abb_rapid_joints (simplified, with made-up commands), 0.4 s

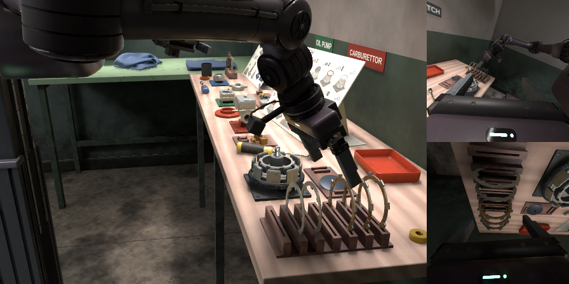R joints 72 69 -78 104 -59 -21 109, 570 -323 105, 48 3 -88, -13 99 -4, 110. L joints 28 100 -64 144 12 30 -104, 344 85 271, 27 -96 -7, -93 -28 25, 110. Torso joints 786. Base. Camera 284 -906 388, 12 93 -36, 99 -13 -1
T_ROB_R: MoveAbsJ [71.7,69.4,-78.4,104.1,-59.2,-21.1,108.6], v10, fine, tool0;
T_ROB_R: g_MoveTo 110.0;
T_ROB_L: MoveAbsJ [28.2,100.0,-64.1,143.7,11.8,29.8,-103.7], v10, fine, tool0;
T_ROB_L: g_MoveTo 110.0;
Set_torso [785.6];
Set_base [0.0,0.0,0.0];

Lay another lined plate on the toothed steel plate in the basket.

T_ROB_R: MoveAbsJ [71.2,68.3,-77.6,103.0,-61.3,-22.8,117.1], v20, fine, tool0;
Set_base [0.0,0.1,0.0];
